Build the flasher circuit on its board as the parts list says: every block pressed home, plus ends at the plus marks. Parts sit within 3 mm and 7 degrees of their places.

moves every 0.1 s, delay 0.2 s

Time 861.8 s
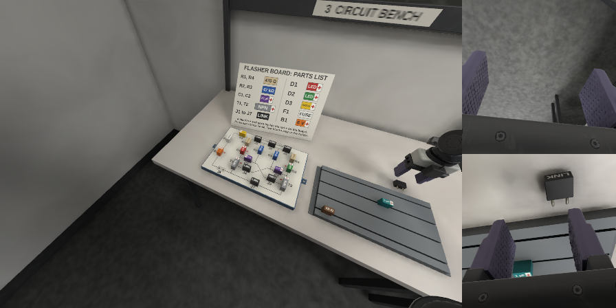C552 R666628321500600500591500459055e658558243 L359576265500600501542499591094e369551187 E475552

R501507500500500499500
R500502500
hold
hold
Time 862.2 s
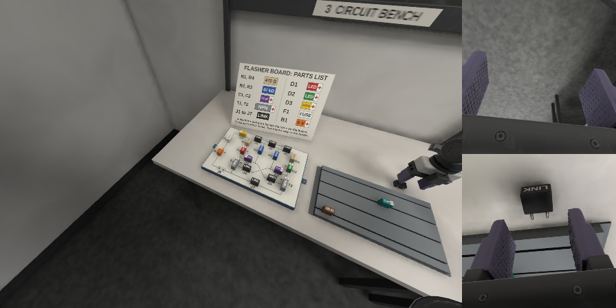C552 R669632319500600500592500460055e658559243 L359576265500600501542499591094e369551187 E475552

R500505502500502500492
R501511503500503500500
R501519503500504500500
R501522502500504500500
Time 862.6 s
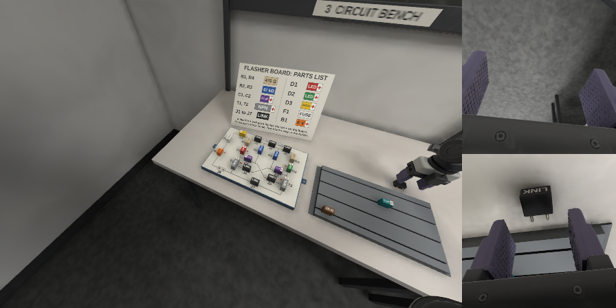C552 R669635320500600500591500458055e658559244 L359576265500600501542500591094e369551187 E475552

R500520501500503500500
R500515500
R500508499
R500503500500500500460
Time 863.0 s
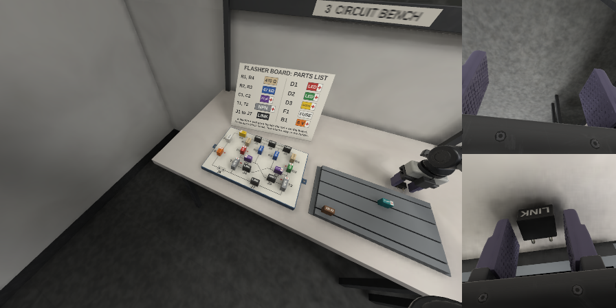C552 R669642321500600500589500455047e658561247 L359576265500600501542500591094e369551187 E475552

R500500500500500500460
R500500500500500500461
hold
R500499500
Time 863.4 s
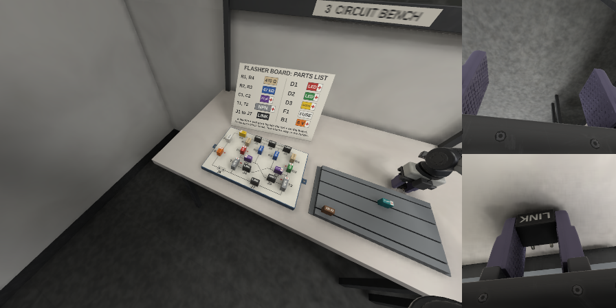C552 R669643320500600500589500454032e658561248 L359576265500600501542500591094e369551187 E475552

R500494500
R500487499e501499493
R500475499500502500500e502498489
R501467499500505500500e501493488
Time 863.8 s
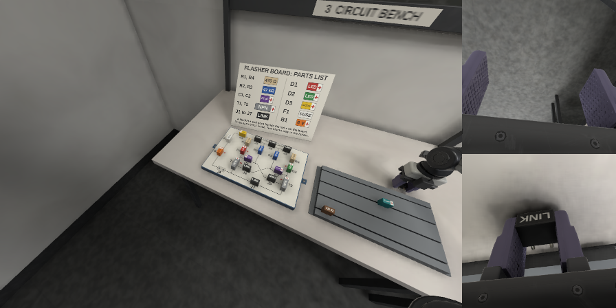C552 R669642320500600500589500455032e658561248 L359576265500600501542500591094e369551187 E475552

R505472499500511500500e500492491
R508488499500516500500e500497497
R507510499500516500500
R503527500500511500500
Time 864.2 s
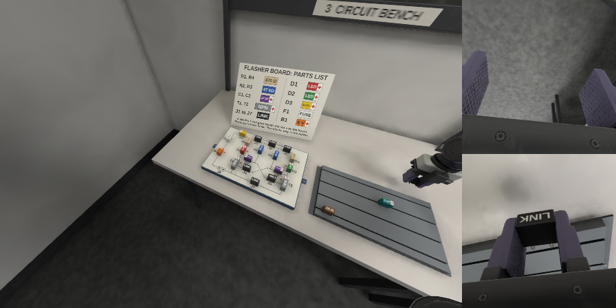C552 R671630320500600500582500442032e658559243 L359576265500600501542500591094e369551187 E475552

R500529499500505500500
R500519499500502500500
R501509500
hold
